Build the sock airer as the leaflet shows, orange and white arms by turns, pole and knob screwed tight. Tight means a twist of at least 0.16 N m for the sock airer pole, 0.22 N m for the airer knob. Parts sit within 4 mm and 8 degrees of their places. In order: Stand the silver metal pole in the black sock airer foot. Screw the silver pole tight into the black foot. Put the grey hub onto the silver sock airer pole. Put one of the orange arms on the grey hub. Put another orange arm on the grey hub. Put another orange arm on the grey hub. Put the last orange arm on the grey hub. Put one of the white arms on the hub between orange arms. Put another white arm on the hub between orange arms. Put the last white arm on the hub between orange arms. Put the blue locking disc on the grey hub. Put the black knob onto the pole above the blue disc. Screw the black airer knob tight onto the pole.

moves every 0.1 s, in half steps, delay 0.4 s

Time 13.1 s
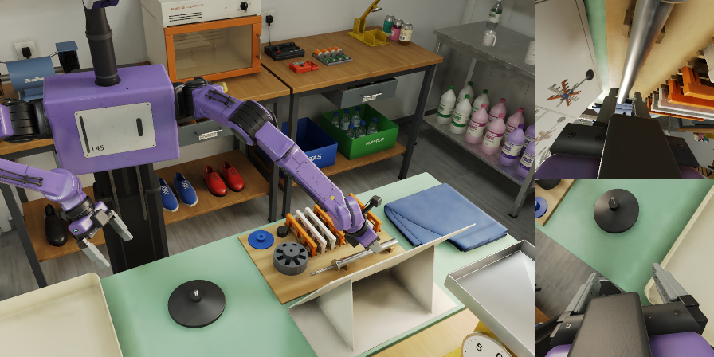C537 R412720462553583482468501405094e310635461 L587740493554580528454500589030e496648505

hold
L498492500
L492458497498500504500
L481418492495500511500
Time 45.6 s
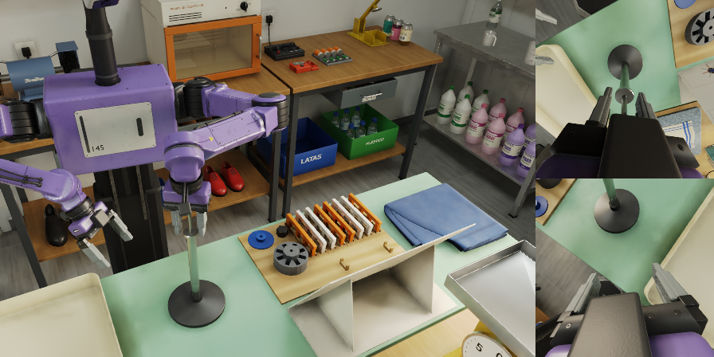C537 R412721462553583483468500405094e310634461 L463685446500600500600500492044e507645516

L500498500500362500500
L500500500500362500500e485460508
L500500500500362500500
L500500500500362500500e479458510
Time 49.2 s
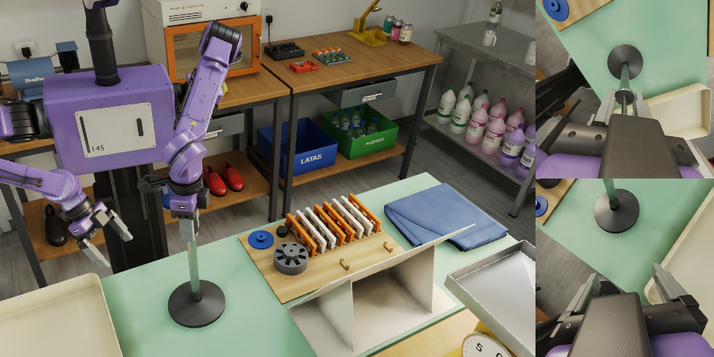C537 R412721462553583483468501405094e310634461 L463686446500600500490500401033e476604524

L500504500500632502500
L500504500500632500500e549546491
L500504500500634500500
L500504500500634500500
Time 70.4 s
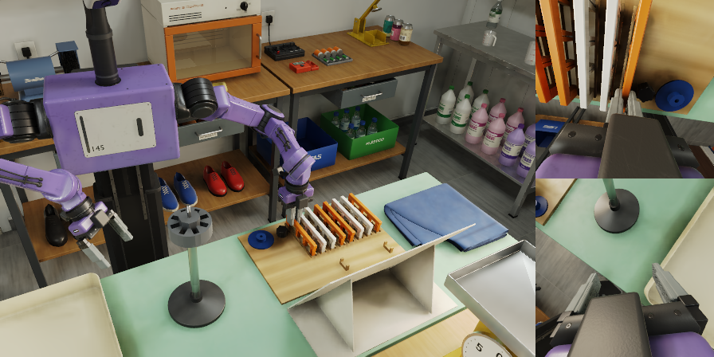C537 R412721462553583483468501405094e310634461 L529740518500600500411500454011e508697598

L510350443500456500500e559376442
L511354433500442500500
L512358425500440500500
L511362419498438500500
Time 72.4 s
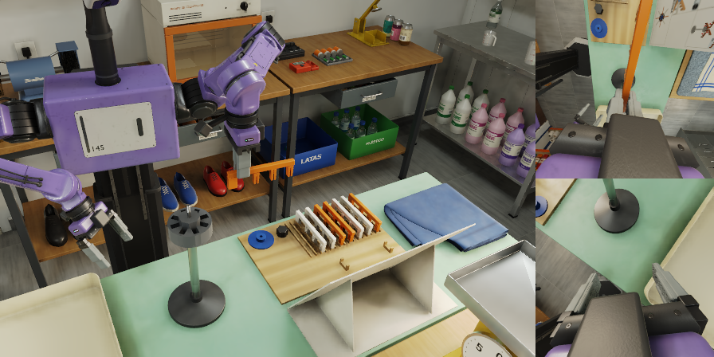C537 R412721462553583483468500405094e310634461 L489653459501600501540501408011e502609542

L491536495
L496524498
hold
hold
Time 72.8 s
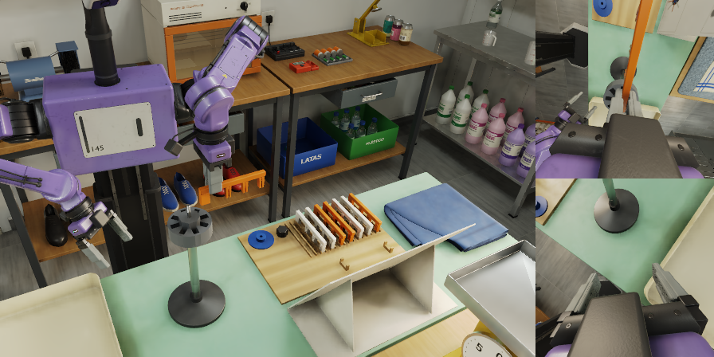C537 R412721462553583483468501405094e310634461 L476660453500600500547500412011e491604536

hold
hold
hold
hold
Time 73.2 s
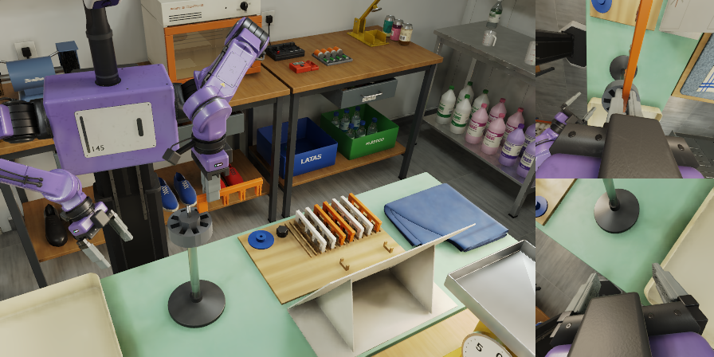C537 R412721462553583483468501405094e310634461 L475664453500600500547500412011e491605535

hold
L500504500
L502510500
L502518500
L502522500
L500522500
L500518500
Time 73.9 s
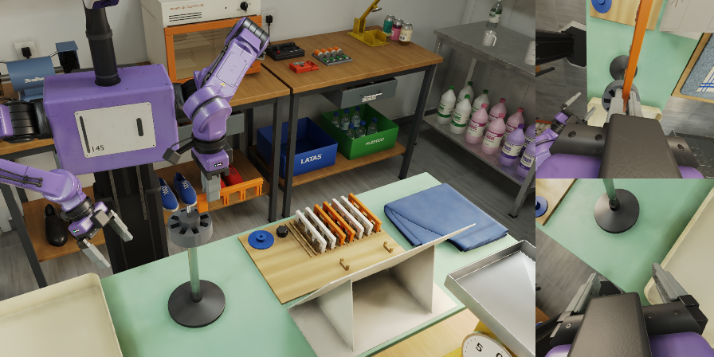C537 R412721462553583483468501405094e310634461 L475664453500600500547500412011e491605535

L500512500
L500510500
hold
L500504500
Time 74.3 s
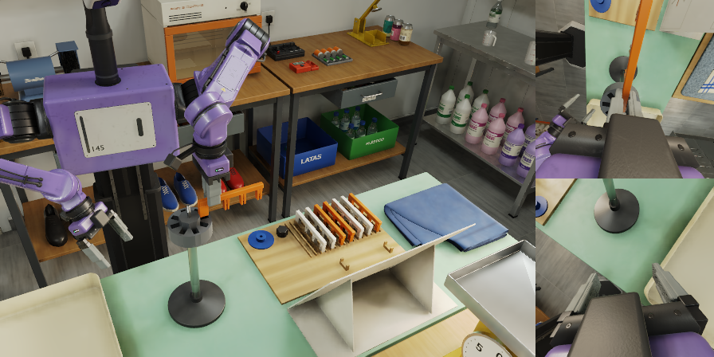C537 R412721462553583483468501405094e310634461 L475667453500600500547500412011e492605535

hold
hold
L500516502
L500530502e490496497
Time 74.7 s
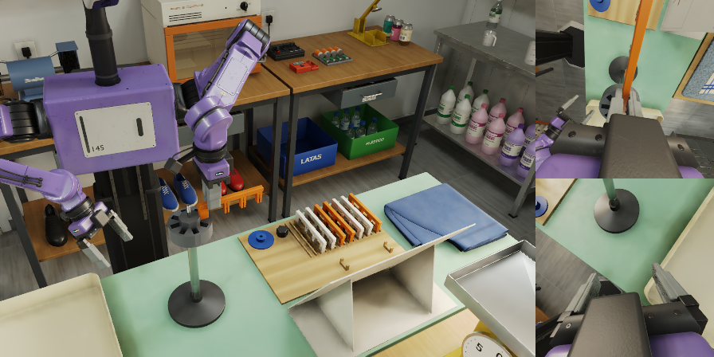C537 R412721462553583483468501405094e310634461 L475670453500600500547500412011e492606534

L500538502
L500530500
L500518500
L500508500500500500514
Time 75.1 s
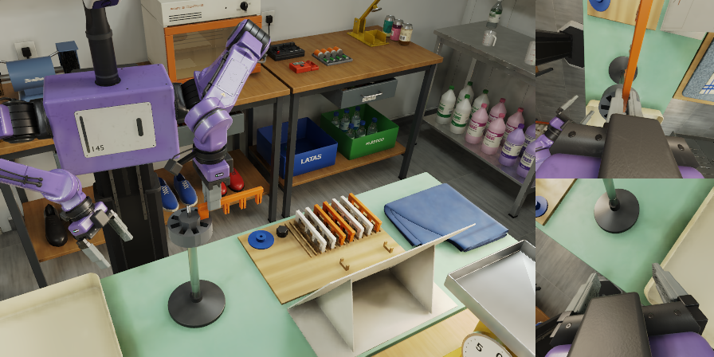C537 R412721462553583483468501405094e310634461 L475671453500600500547500412011e492606534

L500502500500500500513
L500500500
hold
L502492500
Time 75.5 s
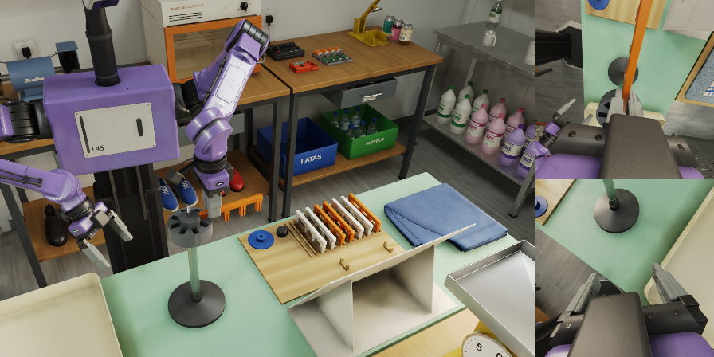C537 R412721462553583483468501405094e310634461 L475676453500600500547500412011e491606534

L509456505
L521416510e495484524
L550390524500502500500e506484537
L581396535500508500500e523494545
L614436547500526500500e549512552
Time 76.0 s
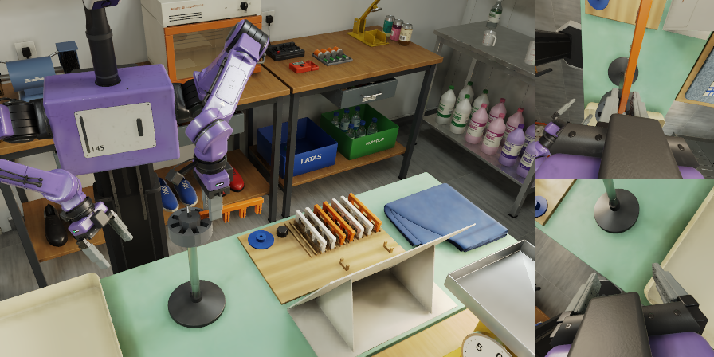C537 R412721462553583483468501405094e310634461 L475676453500600500547500411024e491606534

L635482555500544500500e570532556
L637526568502558498500e585550566
L630552579502562498500e590564576
L613568591502564498500e587576586
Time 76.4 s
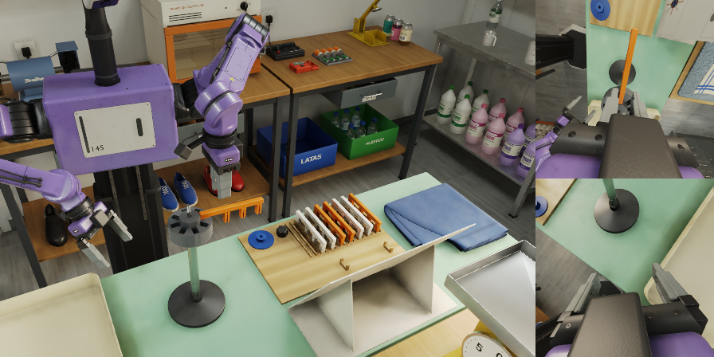C537 R412721462553583483468501405094e310634461 L483660456500600500545500411024e492603539

L600578600502564500500e582590596
L587584606502564500500e576608599
L581590608502562500500e574642599
L575594607500562500500e562672593
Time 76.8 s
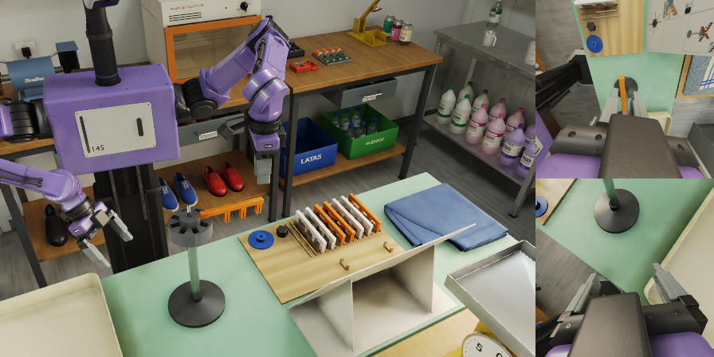C537 R412721462553583483468501405094e310634461 L506661467500600500517500401024e506611551

L572596609500562498500e540680589
L572598611502562498500
L566598610502562498500e493652582
L562602608502562498500
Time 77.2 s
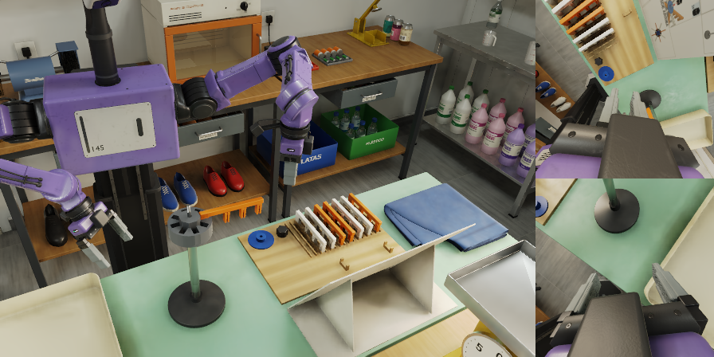C537 R412721462553583483468501405094e310634461 L522675484500600500478500402024e520629568

L561606605502562498500
L559610601502562498500e450610567
L554614593502560498500e445596558
L544610577502544498500e449576547
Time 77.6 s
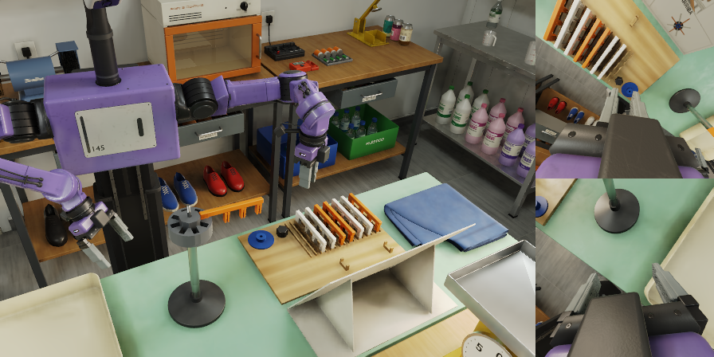C537 R412721462553583483468501405094e310634461 L534689501500600499448499415024e525660583

L532600558502526498500e456566529
L520582538e466552516
L511566523e473544505
L507550513e480534502
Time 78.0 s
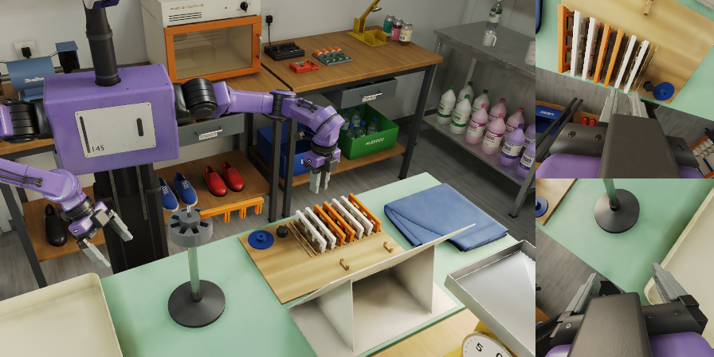C537 R412720462553583483468501405094e310634461 L546710521500600499417499444024e517681596

L503538506e486524498
L502522502e492514497
hold
hold
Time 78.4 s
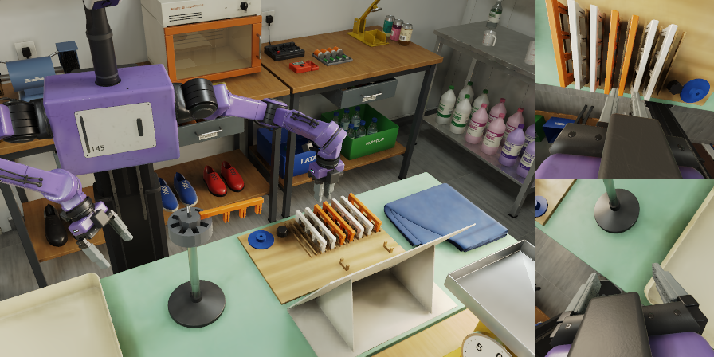C537 R412721462553583483468501405094e310634461 L551725528500600500411500454024e511692600

L500500500
hold
hold
hold
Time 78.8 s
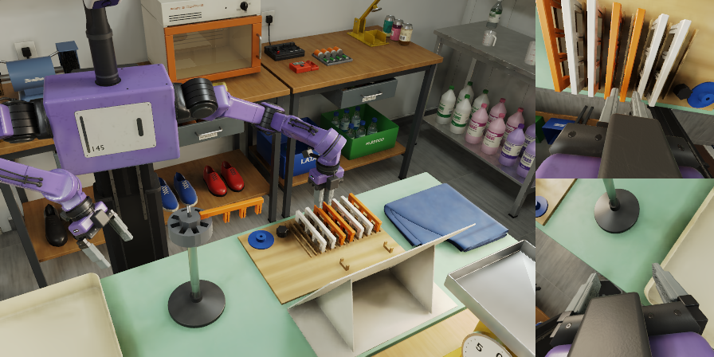C537 R412721462553583483468501405094e310634461 L551731530500600500411500454024e509695600

L500522500
L500542500
L498552502
L500546500e494506503
L500528500e499496506
L500514500500500500476
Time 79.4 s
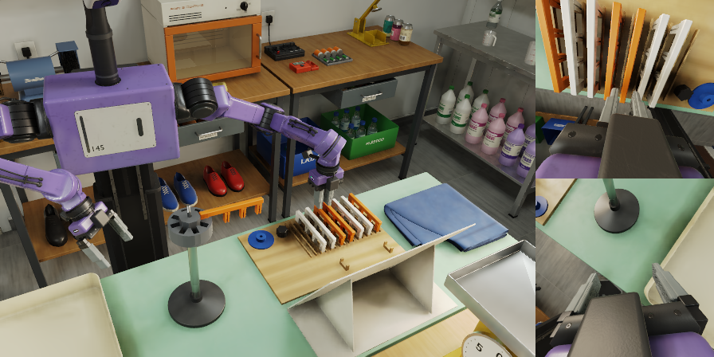C537 R412721462553583483468501405094e310634461 L551733530501600500411500454024e508695599

hold
hold
hold
L500492500
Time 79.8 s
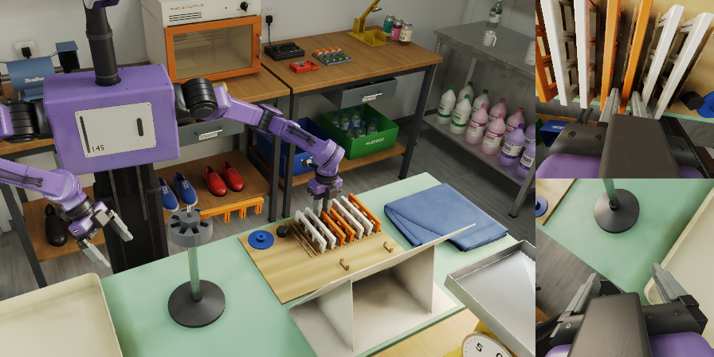C537 R412721462553583483468501405094e310634461 L552740530500600500411500454023e507697600

L498456496
L497410490e530452499
L494372477e545428491
L492356463e555412478
L490352447e561400462
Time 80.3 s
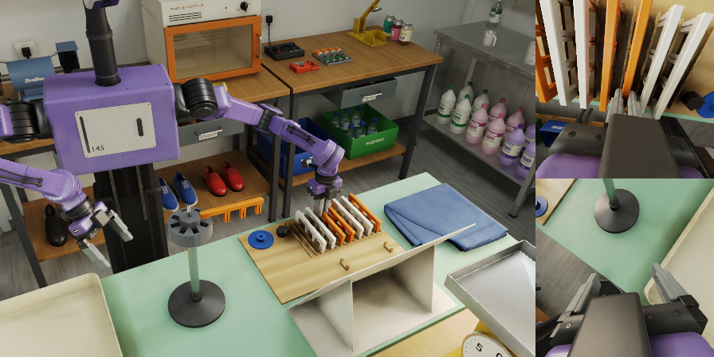C537 R412721462553583483468501405094e310634461 L551740530500600500411500454011e507697600

L489354434e558396452
Re498504500 L486360424
L485364416
L482370409
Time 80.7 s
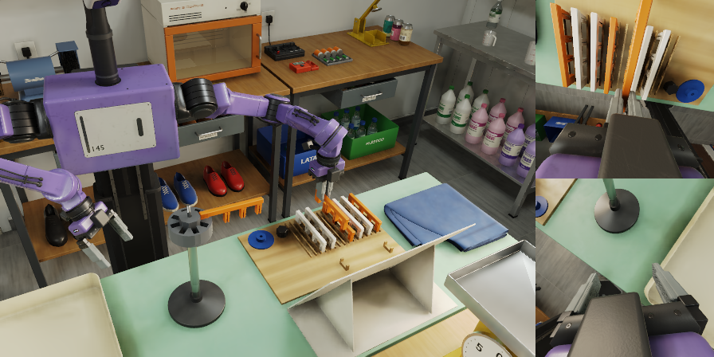C537 R412720462553583483468501405094e310634461 L550718525501600500411501454011e513686599

L479374403
L469382398
L459388395
L446398391
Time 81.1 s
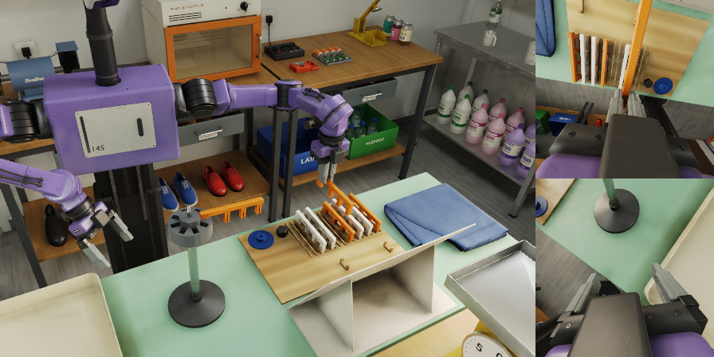C537 R412721462553583483468500405094e310634461 L548694512500600501411500454011e523668589

L434408392
L417420392
L407432393e464426407
L395446396e460438407
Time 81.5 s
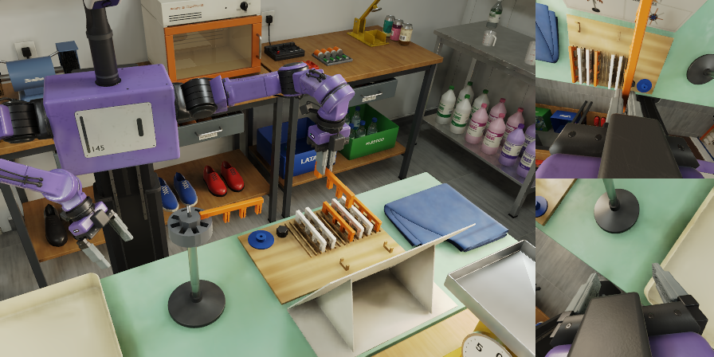C537 R412721462553583483468500405094e310634461 L542673494500600501411500454011e526647573

L386458399e454448410
L378470404e449456414
L373480407e445462415
L371488411e441468415
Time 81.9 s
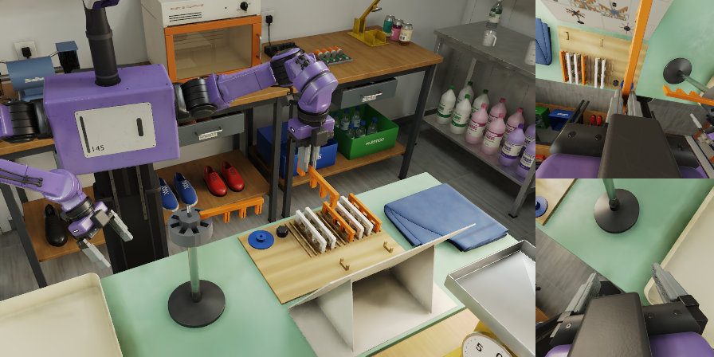C537 R412721462553583483468500405094e310634461 L530660477500600501411501454011e521630556

L369496413e435476414
L371504413e431484414
L375512416498498502500e429494414
L390524423
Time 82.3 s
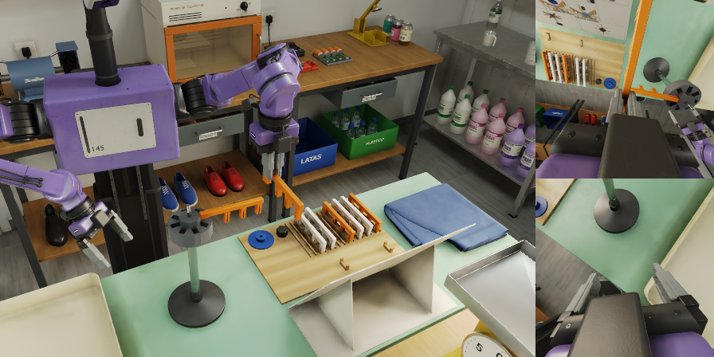C537 R412721462553583483468500405094e310634461 L506653458501600501411501454011e511622540

L411532436
L437538453498500500500
L459540469
L478538481
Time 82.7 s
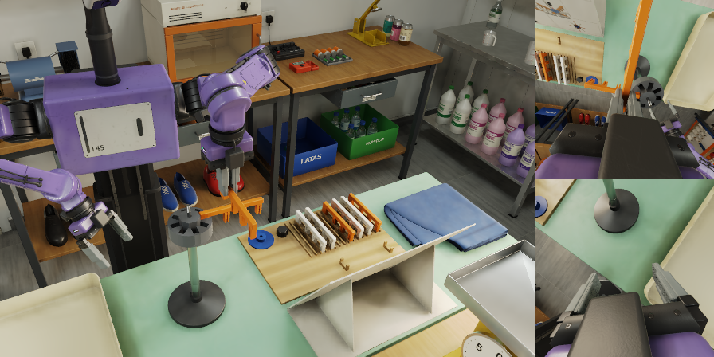C537 R412721462553583483468500405094e310634461 L482654443500600501412501453011e499618525

L489534489
L494522495
L498510498
hold
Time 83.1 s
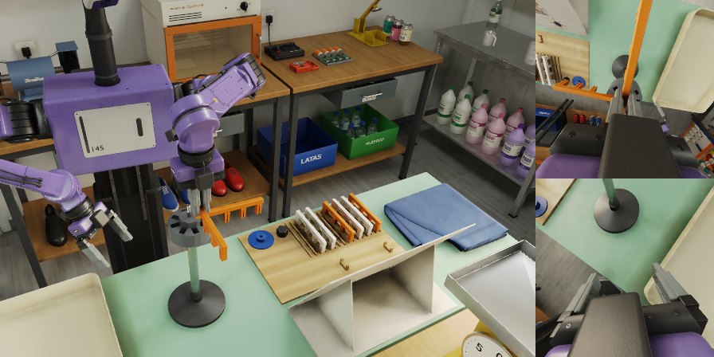C537 R412721462553583483468501405094e310634461 L471659435500600501412500453011e490620516

hold
hold
hold
hold
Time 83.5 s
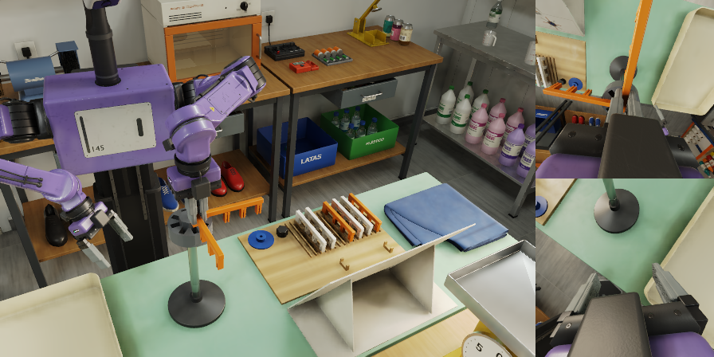C537 R412721462553583483468501405094e310634461 L470664434500600500412500453011e490621514

L500504502
L500508502500502500500
L500518502e510512499
L500522502
L500522500
L502516500
L500514500
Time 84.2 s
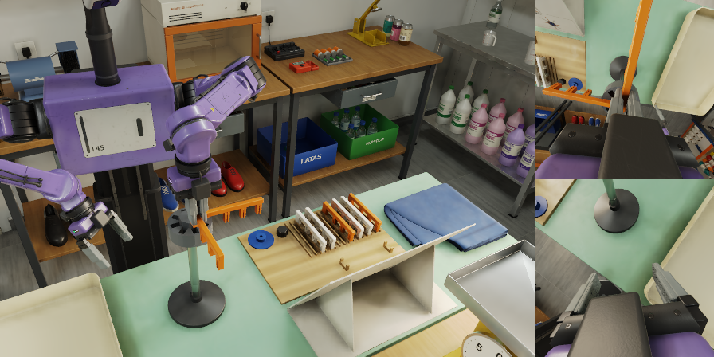C537 R412721462553583483468501405094e310634461 L470664434500600500412500453011e490621515

L500512502
hold
hold
L500500500
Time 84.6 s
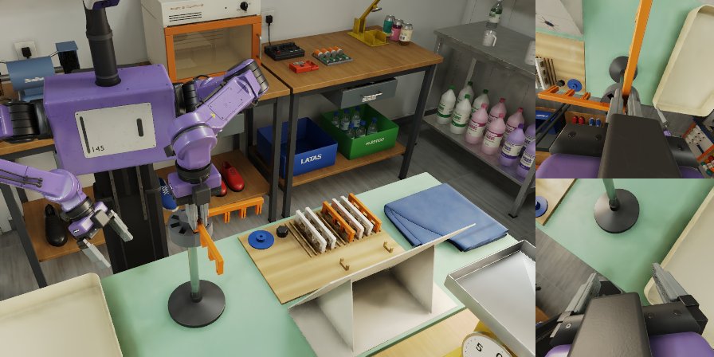C537 R412721462553583483468501405094e310635461 L470668434500600500411500454011e492623514

hold
hold
L500516500
L500530500
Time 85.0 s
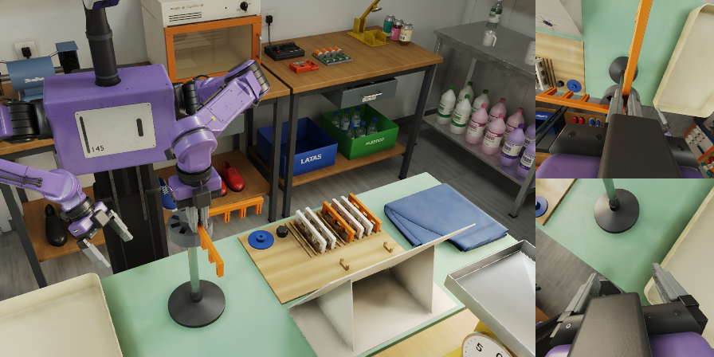C537 R412721462553583483468501405094e310635461 L470670434500600500411500454011e492623514

L500538500
L500530500
L500518500
L500508502500500500514
L500502502500500500513
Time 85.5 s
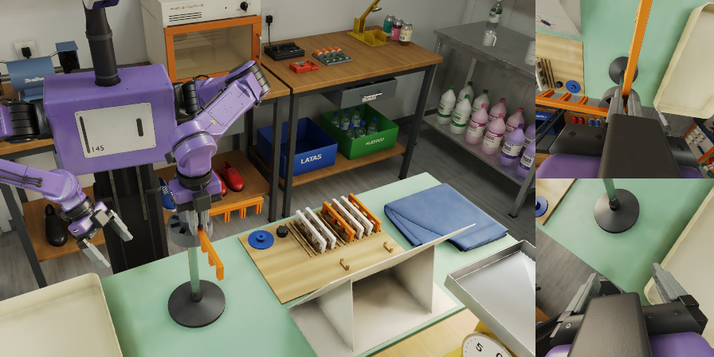C537 R412721462553583483468501405094e310635461 L470673434500600500411500454011e493624514

hold
hold
L502492500
L511456509e501488508
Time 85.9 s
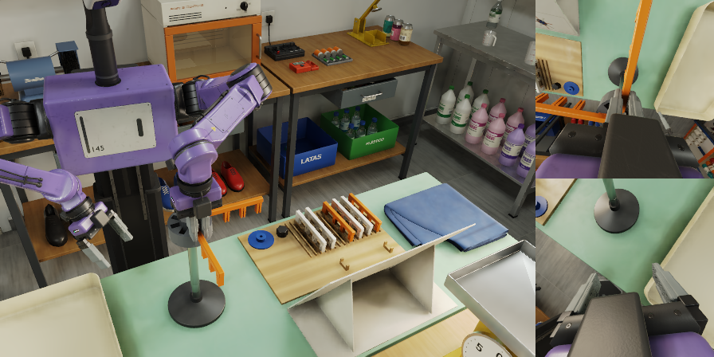C537 R412721462553583483468501405094e310635461 L470676434500600500411500454025e494625514

L524414521e502474520
L554392542e517464542
L581400565e535466562
L607434584e559482581
L622468594e572500593
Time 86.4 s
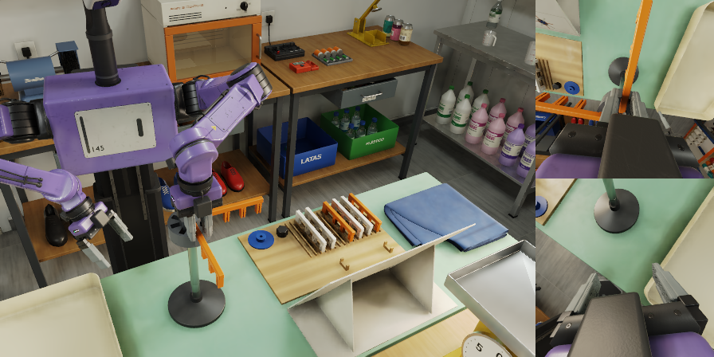C537 R412721462553583483468501405094e310635461 L470676434500600500411500454024e494625515

L630502599e579518599
L627524603e579532603
L619542606e575546607
L610554611e568558608
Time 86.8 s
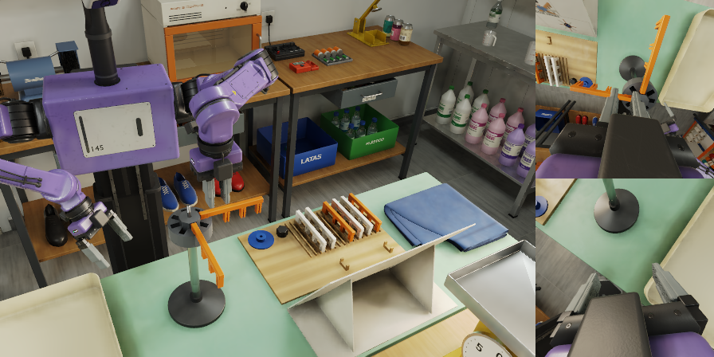C537 R412721462553583483468501405094e310634461 L482657444500600500411500454024e500619525

L602564612e558568609
L598572614e550578610
L592578615e540590609
L588582616
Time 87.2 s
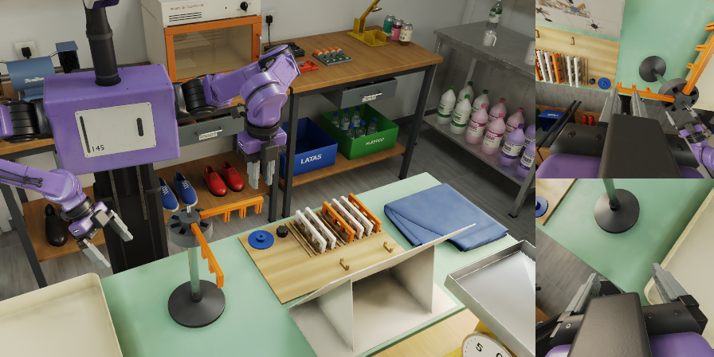C537 R412721462553583483468501405094e310634461 L505660461500600499411499454024e514624543

L582588616
L578590613
L576594613
L574596613
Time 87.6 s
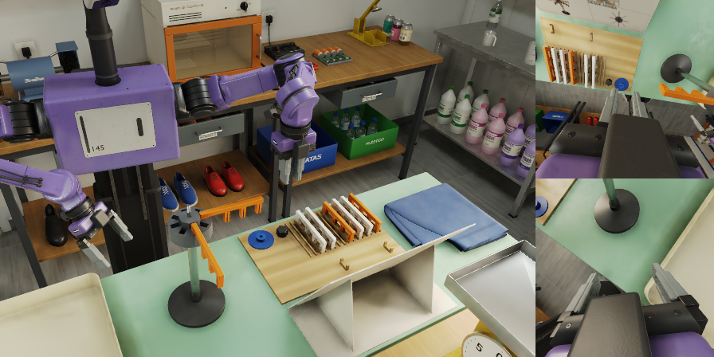C537 R412721462553583483468501405094e310634461 L521670478500600499411499454024e524637562

L572602613
L568606608
L565612604
L562614597
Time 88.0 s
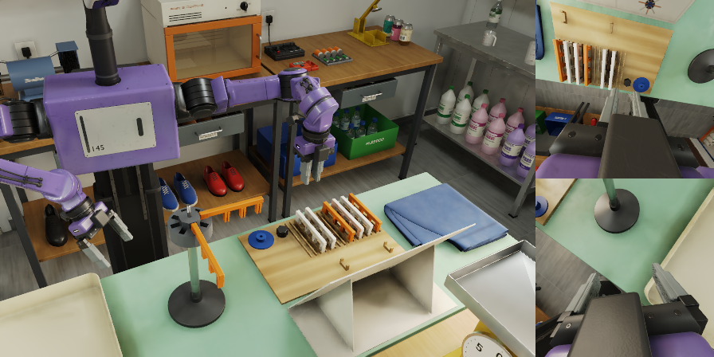C537 R412721462553583483468501405094e310634461 L537687501500600499411499454024e526656581

L551610582e454588535
L539600563e457580521
L526586541
L517570526
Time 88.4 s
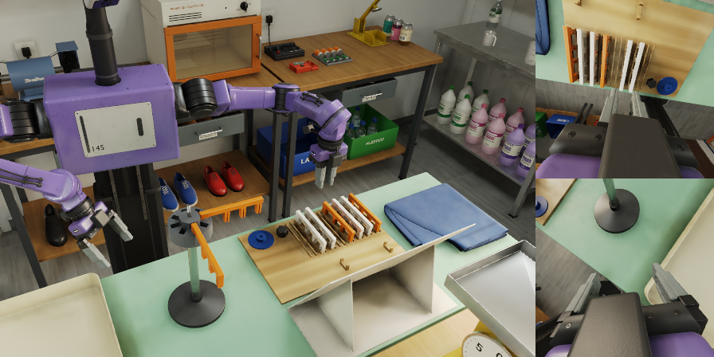C537 R412721462553583483468501405094e310634461 L550705520499600499411499454024e520675594

L508554515
L503540508
L500524502
hold
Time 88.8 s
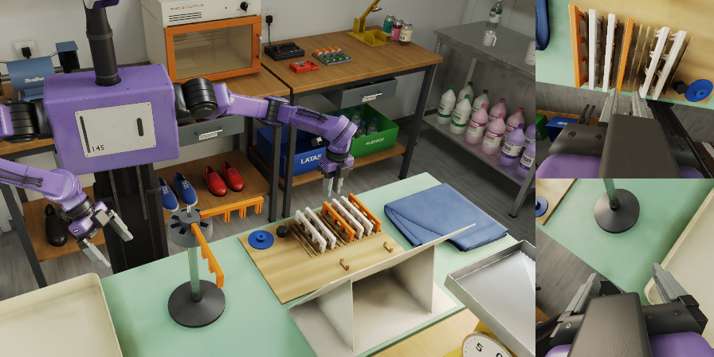C537 R412721462553583483468501405094e310634461 L558723532499600500411499454024e512689599

L500502500
hold
hold
hold
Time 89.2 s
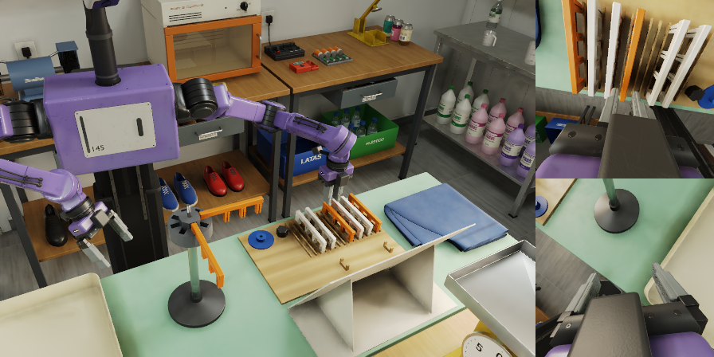C537 R412721462553583483468501405094e310634461 L559731534500600500411500454024e510693599

hold
L500520500e492516497
L500540502
L500552502e488520501
L500544500e493504505
L500528500e497496508
